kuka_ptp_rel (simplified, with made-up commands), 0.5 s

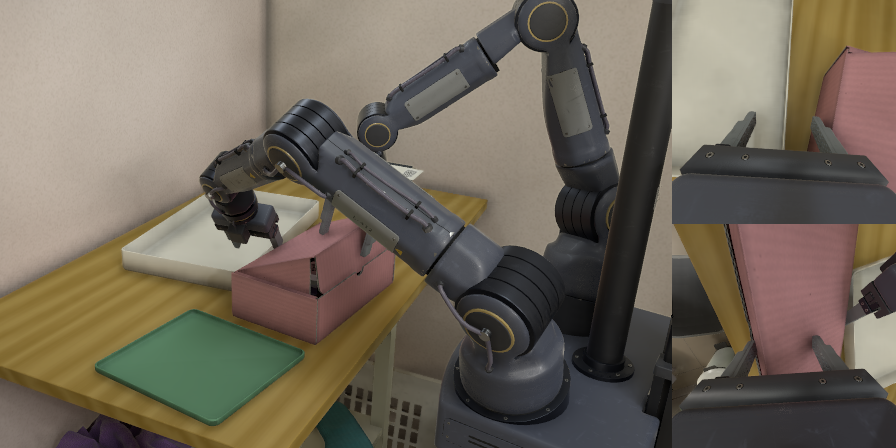R joints -54 37 -31 104 -8 40 -60, 454 -28 966, 23 1 -97, 97 4 23, 80. L joints -4 61 11 63 6 46 -73, 642 -9 907, 14 -57 -81, -97 -25 0, 79. Torso joints 512. Base. Camera -207 1039 1504, 50 -78 -38, -83 -55 4

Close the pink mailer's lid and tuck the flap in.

R: PTP_REL {A1 4.83, A2 1.84, A3 3.80, A4 -3.82, A5 3.79, A6 8.67, A7 -3.56}
R: GRIP(93.2)
L: PTP_REL {A1 0.00, A2 -0.12, A3 0.01, A4 0.18, A5 0.00, A6 -0.09, A7 0.00}
L: GRIP(79.9)
